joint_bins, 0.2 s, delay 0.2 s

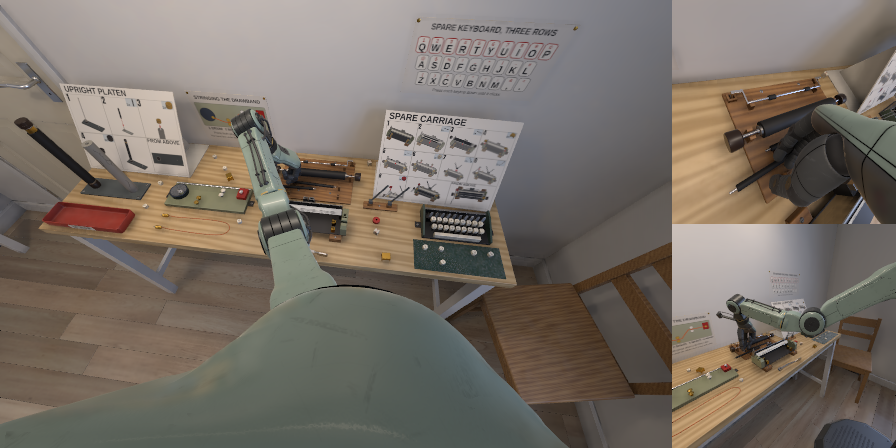R joints -30 49 56 -22 -102 82, 708 297 60, -14 23 -96, 53 -81 -27, 19, tips 20 37 148, 31 75 150, 8 75 150, -14 48 80. Torso joints 571. Base. Camera 99 11 758, 54 8 -84, 15 -99 0

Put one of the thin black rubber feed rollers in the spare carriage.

125 116 148 128 149 79 42 128 128 128 128 128 128 128 128 128 128 128 128 128 128 128 128
